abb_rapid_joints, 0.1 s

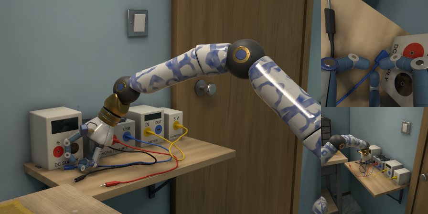R joints -3 44 26 72 3 38 22, 676 286 9, 32 45 -83, 95 -18 27, 19, tips 0 -17 133, 15 9 132, -15 9 133. Torso joints 382. Base. Camera -285 869 398, 72 -67 -20, -68 -73 0
MoveAbsJ [-3.0,44.2,25.7,72.5,2.8,38.3,22.3], vmax, fine, tool0;
g_MoveTo 18.6;
Set_thumb [0.0,-17.3,132.7];
Set_index [15.2,8.8,132.5];
Set_middle [-14.8,8.6,132.9];
Set_torso [382.1];
Set_base [0.0,0.0,0.0];

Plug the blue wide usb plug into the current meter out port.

MoveAbsJ [-3.2,43.3,25.7,74.3,3.0,37.3,22.7], vmax, fine, tool0;
g_MoveTo 18.5;
Set_index [15.1,9.3,132.4];
Set_middle [-14.4,8.0,132.9];
Set_base [0.1,0.0,0.0];
